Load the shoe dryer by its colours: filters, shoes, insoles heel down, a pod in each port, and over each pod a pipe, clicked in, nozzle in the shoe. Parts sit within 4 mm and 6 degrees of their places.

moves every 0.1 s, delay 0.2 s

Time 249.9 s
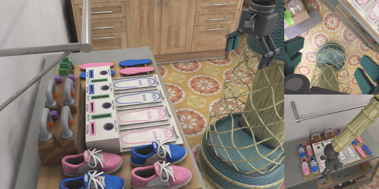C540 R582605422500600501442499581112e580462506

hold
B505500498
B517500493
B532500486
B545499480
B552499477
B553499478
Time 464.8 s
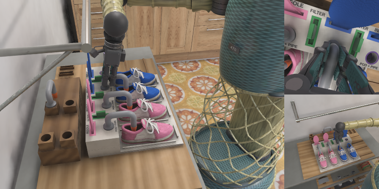C540 R467649454480598497483500599023e468607575

hold
hold
hold
R501488500
R500475501
R499467504499498500500e500486504
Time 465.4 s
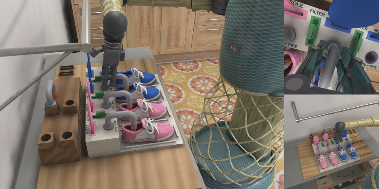C540 R467649454481598498483499599036e468606575

R498468510499496499504e502490512
R494479528498491499500e508495531
R489491544498486498500e515499551
R486504552499484498500e520505558
R484511552499483499500e524507557
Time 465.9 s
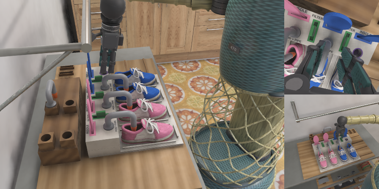C540 R464635463482598494473501596040e471601588

R482515550500482499500e525508553
R479514549500481499500e526506548
R473514546499480499500e526505544
R467513541499479499500e522503534
R460508525499477499500e509502513
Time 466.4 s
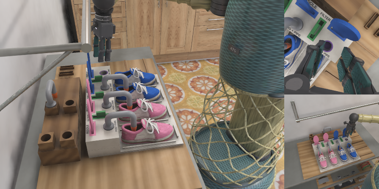C540 R454641490488599488443503582040e484604616

R453501507498476499500e496502494
R454495484498477499500e484502476
R460491467497479499500e476501461
R468489455497480500500e473500452
R474489449497481501500e474500449
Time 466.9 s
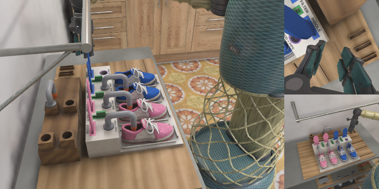C540 R431643495498598481414508551040e481605611

R478489447497482501500e476499447
R480488447497483501500e479498447
R483489445497483502500e482497447
R486489443497483503500e484497445
R490490443499485503500e487497444
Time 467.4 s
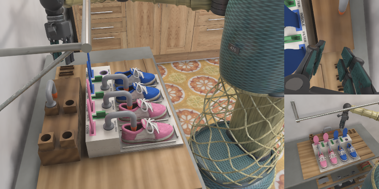C540 R418637469507597477402511518040e470605582

R495491443500486504500e489494443
R502493442501486506500e492490446
R507494444503488507500e495491448
R510496452504491506500e497493455
R510498462504493506500e499492464
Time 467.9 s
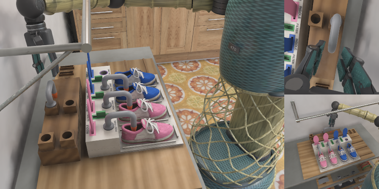C540 R414633439508597478401506490040e465601553

R506498479502496504500
hold
hold
R501500500
hold
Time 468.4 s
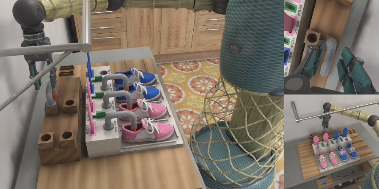C540 R417632426503599483402500481040e465599543

hold
hold
R500499499
hold
hold
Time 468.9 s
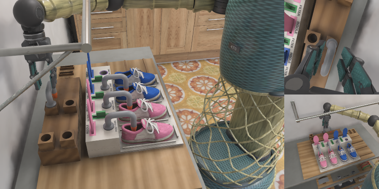C540 R417632426503598483402500481040e465599543

R501500500
hold
R501504500
R501511500500501500500
R500518500500502500500
R500522500e500513502
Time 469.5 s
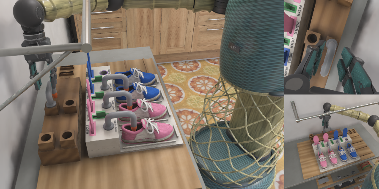C540 R418634426503599483402500481040e465600543

R500522500500501500500
R500520500
R501512500
hold
R501500499
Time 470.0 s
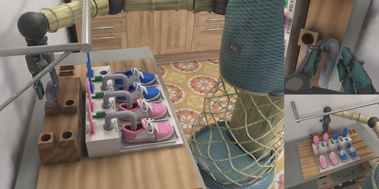C540 R417645426503599483401500484040e465605545

R500500499500500500470
hold
hold
R501499500
hold
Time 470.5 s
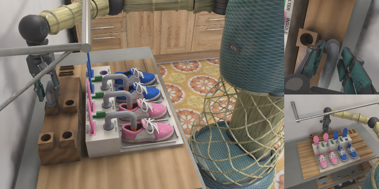C540 R418645426503598483401500484040e465605544

hold
hold
hold
hold
hold
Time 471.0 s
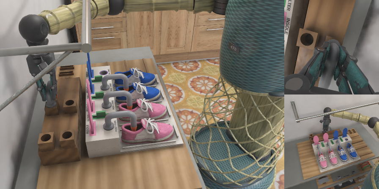C540 R418645426503598483401500484020e465605545

R501487500
R501476502499503501500e500492504
R503475510497511505500e500492520
R506485517496519509500e501496536
R506492522494522511500
R506497522492523510500
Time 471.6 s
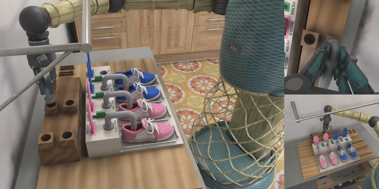C540 R418637429495598480400494495020e465602552

R507499522491523509500
R508500522490523509500
R508499522489523509500
R509497522488523508500
R511494523487523507500
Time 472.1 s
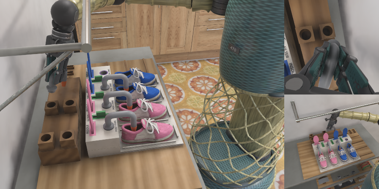C540 R422636441466590472411479539020e468601575

R514489525485524507500
R519480527485525505500
R525473528485526502500
R532469526489524496500
R539470524493521490500
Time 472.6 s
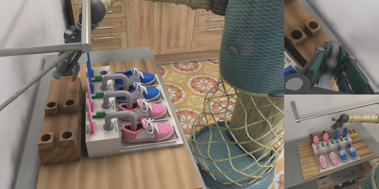C540 R430629455443576470440486579020e473601592

R545479522498516484500
R547491521502512482500e497517495
R546510517505509481500e495526491
R541529514506507480500e498519496
R528537518506507480500e502515504
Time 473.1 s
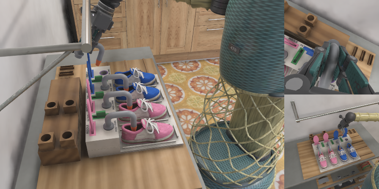C540 R452619467452586481467503594020e473602594

R515541525507507481500e506514514
R505539526506506484500e507513515
R501530522504505488500e507510514
R501517512503503493500
R501503503
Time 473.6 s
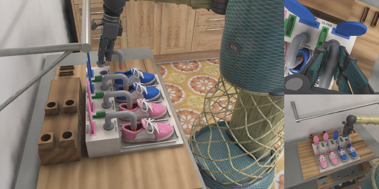C540 R462639479480598495480501598020e476609600

hold
hold
R500500500
hold
R500500500
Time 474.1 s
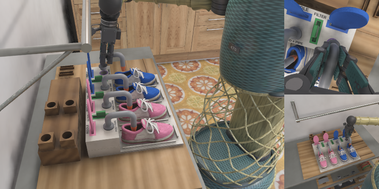C540 R462641481483599497482500598020e476609600

hold
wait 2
R501507500500501501500
R501514500500502502500
R501515500500501502500
R501512499
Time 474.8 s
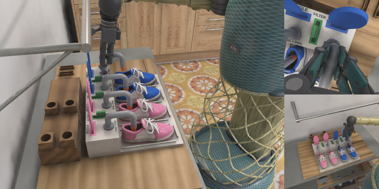C540 R462644482482598497483500598020e477610601

R501510500e501507500
R500509501
R499506500
hold
hold
